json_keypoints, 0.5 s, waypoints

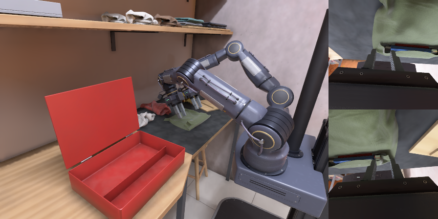R 470 -169 59, -54 5 -84, -10 -100 0, 34. L 488 11 60, -54 5 -84, -9 -100 0, 34. Base. Camera 57 845 471, 51 -77 -38, -83 -56 2
{"right": {"points": [534.8, -175.7, 159.8, 472.6, -142.8, 59.0, 467.5, -196.1, 59.0]}, "left": {"points": [552.3, 5.1, 161.0, 485.1, -15.6, 60.1, 490.0, 37.9, 60.2]}, "base": [0.0, 0.0, 0.000]}

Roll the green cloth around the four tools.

{"right": {"points": [541.7, -176.4, 185.0, 495.5, -143.5, 75.5, 490.0, -199.8, 75.5]}, "left": {"points": [559.3, 5.0, 186.3, 507.9, -18.8, 76.8, 513.1, 37.6, 76.7]}, "base": [0.0, -0.2, 0.000]}
